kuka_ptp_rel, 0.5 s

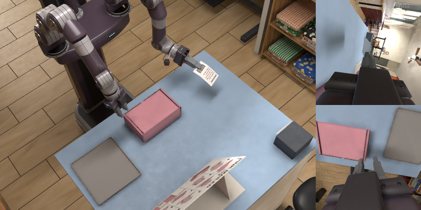R joints -2 33 12 98 11 28 -26, 516 -152 180, 17 10 -98, 31 -95 -4, 30. L joints 4 41 35 107 13 -78 91, 553 275 159, 92 28 -27, 26 8 96, 0. Torso joints 768. Base. Camera 1370 -549 1584, -46 32 -83, 65 76 -7

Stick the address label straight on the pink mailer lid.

R: PTP_REL {A1 -1.29, A2 5.87, A3 -1.61, A4 -9.52, A5 -2.68, A6 5.04, A7 -4.84}
L: PTP_REL {A1 -19.74, A2 1.21, A3 -2.04, A4 3.07, A5 12.39, A6 -1.83, A7 1.77}
L: GRIP(0.0)
